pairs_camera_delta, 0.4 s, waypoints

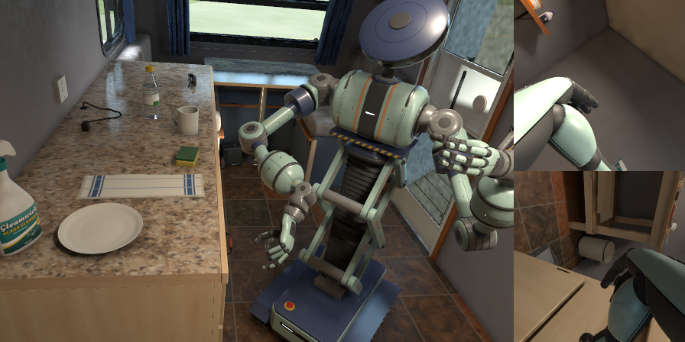R 11 242 1102, -86 48 18, 24 69 -69, 45, tips 15 6 122, 15 89 122, 6 43 75, -10 40 66. L 380 -58 776, -93 -33 14, 24 -27 93, 96, tips 15 12 123, 21 -106 124, 4 -106 125, -13 -107 122. Camera 858, 9 -86 -51

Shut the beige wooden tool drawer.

done
